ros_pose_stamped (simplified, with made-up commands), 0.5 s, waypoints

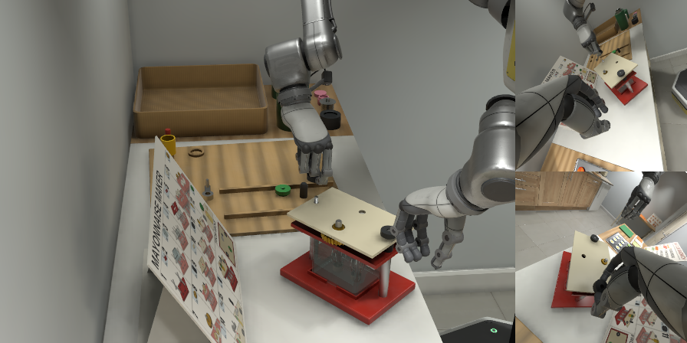R 656 -8 190, 0 1 -100, 6 100 1, 13, tips 16 30 122, 18 70 123, 7 49 68, -12 47 60. L 654 358 248, 0 0 -100, -22 98 0, 14, tips 16 -35 134, 25 -66 135, 6 -66 135, -11 -66 131. Base. Camera 1283 1121 925, -36 -80 -49, -91 41 0
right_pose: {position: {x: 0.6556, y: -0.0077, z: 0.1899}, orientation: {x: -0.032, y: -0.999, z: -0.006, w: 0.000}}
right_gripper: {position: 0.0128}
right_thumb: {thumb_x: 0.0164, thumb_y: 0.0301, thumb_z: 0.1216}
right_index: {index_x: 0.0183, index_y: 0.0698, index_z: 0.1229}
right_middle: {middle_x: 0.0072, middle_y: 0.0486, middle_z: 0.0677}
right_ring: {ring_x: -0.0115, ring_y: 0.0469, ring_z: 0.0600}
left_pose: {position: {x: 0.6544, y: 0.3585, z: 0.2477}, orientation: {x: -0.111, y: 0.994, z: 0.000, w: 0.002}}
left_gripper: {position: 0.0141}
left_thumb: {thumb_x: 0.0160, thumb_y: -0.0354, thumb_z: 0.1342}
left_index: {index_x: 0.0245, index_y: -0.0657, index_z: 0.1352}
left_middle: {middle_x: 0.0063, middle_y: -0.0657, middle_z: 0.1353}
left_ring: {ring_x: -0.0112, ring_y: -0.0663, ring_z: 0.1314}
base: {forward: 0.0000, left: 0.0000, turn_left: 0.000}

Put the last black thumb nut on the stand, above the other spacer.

right_pose: {position: {x: 0.6639, y: 0.0153, z: 0.1759}, orientation: {x: 0.012, y: -1.000, z: -0.007, w: -0.003}}
right_gripper: {position: 0.0000}
right_thumb: {thumb_x: 0.0164, thumb_y: 0.0411, thumb_z: 0.1186}
right_index: {index_x: 0.0200, index_y: 0.0588, index_z: 0.1188}
right_middle: {middle_x: 0.0072, middle_y: 0.0480, middle_z: 0.0680}
right_ring: {ring_x: -0.0110, ring_y: 0.0463, ring_z: 0.0602}
left_pose: {position: {x: 0.6541, y: 0.3588, z: 0.2476}, orientation: {x: -0.111, y: 0.994, z: 0.000, w: 0.002}}
left_gripper: {position: 0.0142}
left_thumb: {thumb_x: 0.0158, thumb_y: -0.0358, thumb_z: 0.1343}
left_index: {index_x: 0.0247, index_y: -0.0658, index_z: 0.1350}
left_middle: {middle_x: 0.0063, middle_y: -0.0655, middle_z: 0.1354}
left_ring: {ring_x: -0.0113, ring_y: -0.0662, ring_z: 0.1314}
